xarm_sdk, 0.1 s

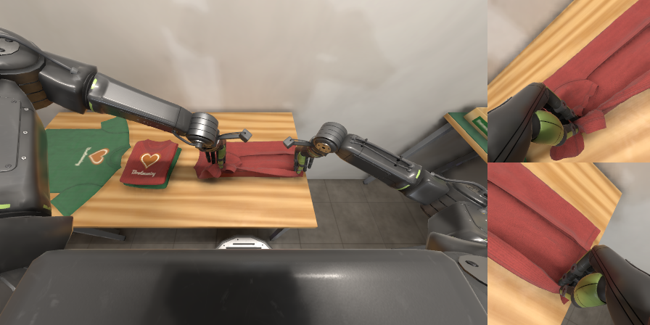R 403 -211 46, -36 1 -93, 93 1 -36, 0, tips 15 40 125, 23 50 125, 3 49 124, -13 47 122, -28 49 109. L 399 80 97, -30 0 -95, -95 1 30, 0, tips 15 -38 125, 22 -51 126, 4 -50 125, -13 -47 122, -28 -49 110. Base. Head 0 58. Camera 92 -1 596, 53 0 -85, 0 -100 0
right.set_servo_cartesian([402.8, -210.9, 45.6, -158.9, -0.7, 90.2])
right.set_gripper_position(0)
right.move_thumb(14.9, 40.0, 124.5)
right.move_index(22.6, 49.5, 125.4)
right.move_middle(3.4, 49.3, 124.4)
right.move_ring(-12.7, 46.8, 122.0)
right.move_little(-27.9, 49.4, 109.3)
left.set_servo_cartesian([398.5, 80.0, 97.2, 162.5, 0.0, -90.8])
left.set_gripper_position(0)
left.move_thumb(14.9, -38.0, 124.9)
left.move_index(21.9, -51.3, 126.0)
left.move_middle(4.0, -50.2, 125.0)
left.move_ring(-12.6, -47.3, 121.9)
left.move_little(-28.0, -48.9, 109.6)
base.move(0.0, 0.0, 0.0)
head.move(0.0, 58.0)

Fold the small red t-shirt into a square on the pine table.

right.set_servo_cartesian([407.2, -211.6, 45.7, -156.8, -0.2, 90.2])
right.move_thumb(18.4, 70.4, 110.2)
right.move_index(19.1, 32.7, 118.4)
right.move_middle(4.8, 43.0, 121.6)
right.move_ring(-12.7, 46.7, 122.0)
right.move_little(-27.8, 49.3, 109.3)
left.set_servo_cartesian([409.9, 81.5, 94.5, 160.0, 0.0, -92.3])
left.move_thumb(18.5, -70.1, 109.3)
left.move_index(19.0, -32.6, 117.4)
left.move_middle(4.4, -42.6, 120.3)
left.move_ring(-12.6, -47.2, 121.9)
left.move_little(-27.9, -48.9, 109.6)
base.move(0.0, 0.2, 0.0)
